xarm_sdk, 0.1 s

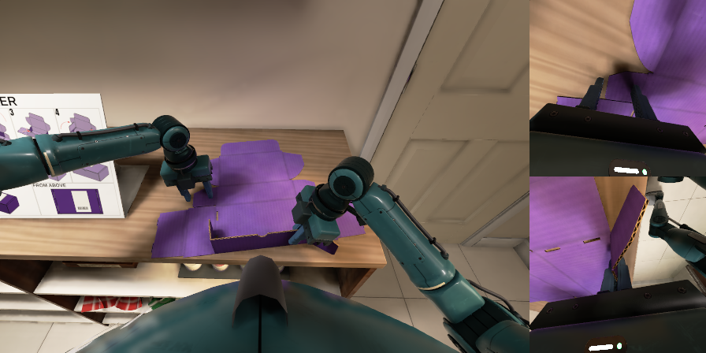R 366 -71 36, -3 38 -93, -99 -11 -1, 3. L 508 173 15, 1 -8 -100, 11 -99 8, 50. Base. Head -1 48. Camera 106 -1 527, 67 -1 -74, -1 -100 0
right.set_servo_cartesian([366.1, -71.2, 36.0, -179.2, 22.3, -83.5])
right.set_gripper_position(20)
left.set_servo_cartesian([508.4, 172.5, 14.6, 175.5, 0.1, 6.2])
left.set_gripper_position(384)
base.move(0.0, 0.0, 0.0)
head.move(-0.8, 47.7)

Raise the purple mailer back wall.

right.set_servo_cartesian([366.2, -72.0, 28.0, -179.8, 22.3, -83.8])
right.set_gripper_position(0)
left.set_servo_cartesian([509.6, 172.1, 9.5, 175.2, 0.2, 6.2])
left.set_gripper_position(383)
base.move(0.1, 0.1, 0.0)
head.move(-0.9, 47.7)
